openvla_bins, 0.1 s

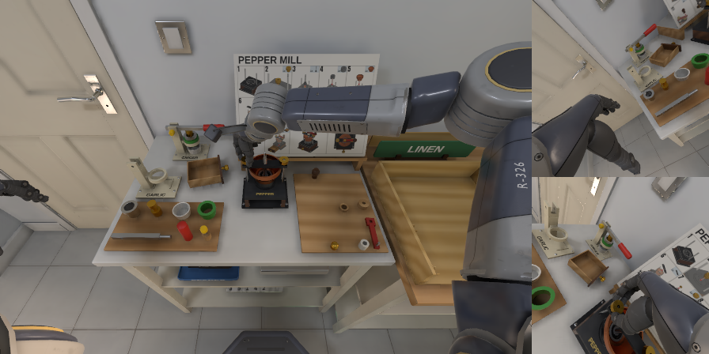R -55 -50 606, 0 67 74, -42 -68 61, 16, tips 13 30 124, 24 61 126, 7 61 125, -10 43 56, -22 42 51. L -477 88 430, 0 66 75, 0 75 -66, 96, tips 15 12 123, 21 -106 124, 4 -106 125, -13 -107 122, -28 -104 102. Base. Head 0 49. Camera 579, 0 -66 -75

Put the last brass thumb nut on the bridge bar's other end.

129 128 129 128 153 154 4 129 128 129 128 128 128 128 126 127 128 128 128 128 128 128 128 128 128 128 128 128 255 128 128 128 128 128 128 128 128 128 128 128 128 128 128 128 128 128 128 128 128
